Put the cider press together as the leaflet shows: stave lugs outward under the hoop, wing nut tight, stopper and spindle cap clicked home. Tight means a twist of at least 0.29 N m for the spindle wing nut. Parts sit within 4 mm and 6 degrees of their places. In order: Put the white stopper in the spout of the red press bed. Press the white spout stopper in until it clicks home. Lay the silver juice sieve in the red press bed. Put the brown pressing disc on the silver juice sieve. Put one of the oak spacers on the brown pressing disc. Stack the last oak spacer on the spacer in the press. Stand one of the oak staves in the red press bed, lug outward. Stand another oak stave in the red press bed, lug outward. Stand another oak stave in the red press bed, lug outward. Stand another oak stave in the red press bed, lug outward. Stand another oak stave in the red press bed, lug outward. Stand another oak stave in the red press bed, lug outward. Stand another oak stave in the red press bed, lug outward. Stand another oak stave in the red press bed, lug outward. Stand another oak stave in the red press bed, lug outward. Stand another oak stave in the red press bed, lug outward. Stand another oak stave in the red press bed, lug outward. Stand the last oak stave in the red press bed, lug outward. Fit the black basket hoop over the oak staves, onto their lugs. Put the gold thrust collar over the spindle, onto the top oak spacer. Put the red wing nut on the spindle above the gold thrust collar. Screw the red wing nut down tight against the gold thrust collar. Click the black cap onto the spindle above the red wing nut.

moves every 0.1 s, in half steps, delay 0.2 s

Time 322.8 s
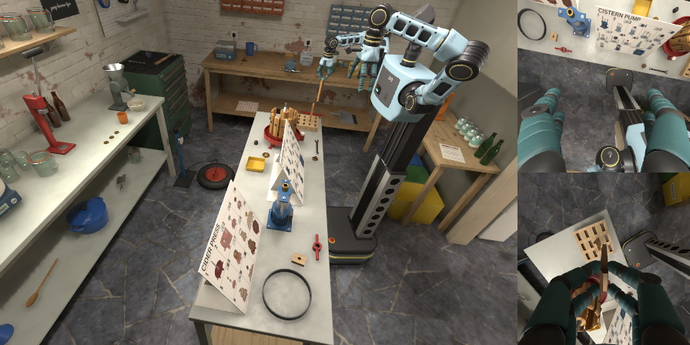C542 R612659677499600500581501441006t519490631i519512631m481511631r481489631e685605687 L604597494500600500497500600112t519566631i519434631m481434631r481566631e669563461

R342490437500542500500
R342500432501540502500
R346504431501538502500e328560430
R350504431501538502500e348514421
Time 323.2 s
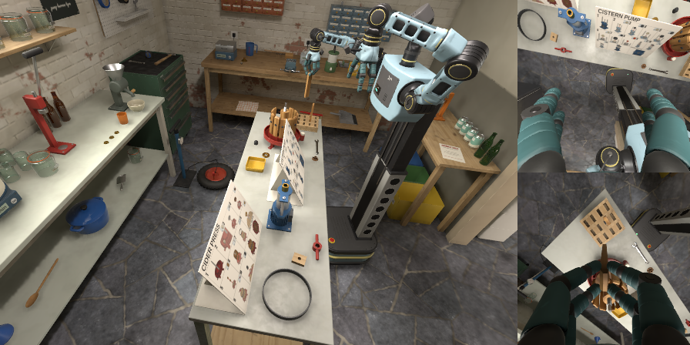C542 R589654669500600500565500424006t519490631i519512631m481511631r481489631e660618688 L603597494500600500497500600112t519566631i519434631m481434631r481566631e669563461

R357502436502536504500e367488414
R383498448504528505500
R414498462503520505500
R453500476502512504500
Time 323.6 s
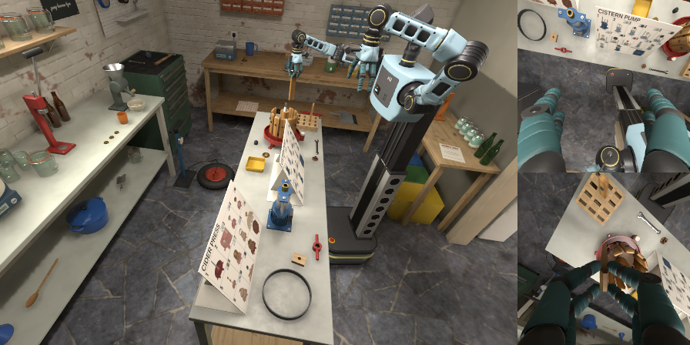C542 R561655658501600499546498411006t519490631i519512631m481511631r481489631e632624675 L603597494500600500497500600112t519566631i519434631m481434631r481566631e669563461

R481500489502506504500
hold
hold
hold
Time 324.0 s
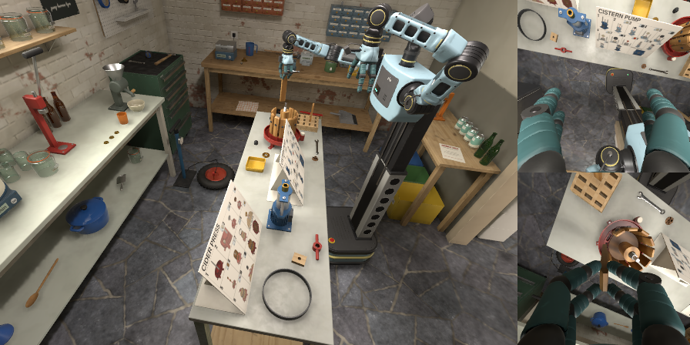C542 R550655653500600500537500407006t519490631i519512631m481511631r481489631e622622666 L603597494500600500497500600112t519566631i519434631m481434631r481566631e669563461

hold
hold
R502498499
R502500499
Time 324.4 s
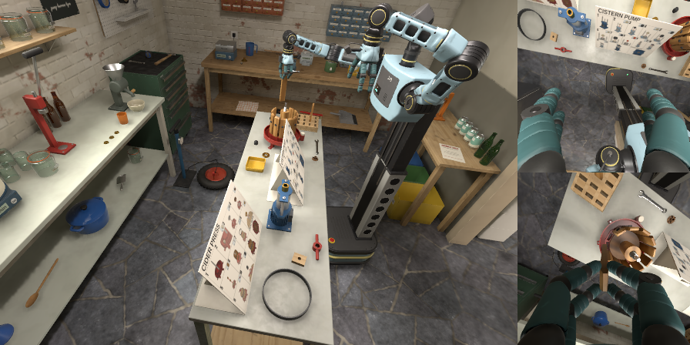C542 R550655653499600500537501407006t519490631i519512631m481511631r481489631e622622666 L603597494500600500497500600112t519566631i519434631m481434631r481566631e669563461

R495512498499498503500
R488532495500496504500
R489564492
R493592490
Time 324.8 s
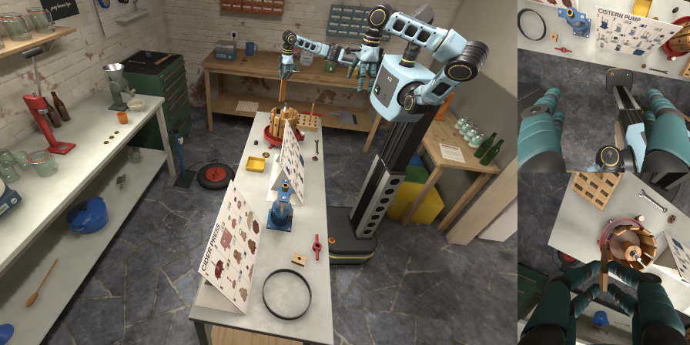C542 R549656653499600500537501407006t519490631i519512631m481511631r481489631e622623666 L603597494500600500497500600112t519566631i519434631m481434631r481566631e669563461

R497610490
R499612489
R501608488
R502598486t499507497m500488495r500513494
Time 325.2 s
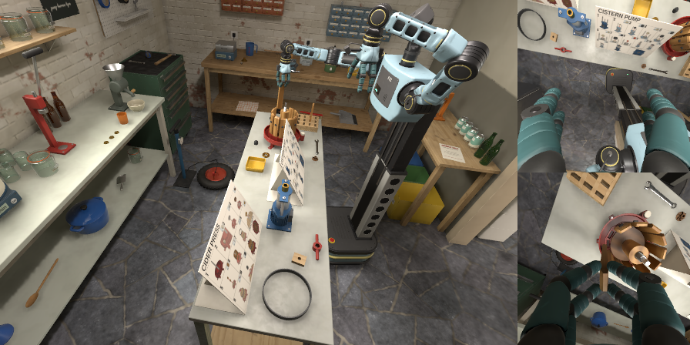C542 R547673651498600500539501408006t519490631i519512631m481511631r481489631e623630665 L603597494500600500497500600112t519566631i519434631m481434631r481566631e669563461

R503582488
R502562490
R502536495
R503516496
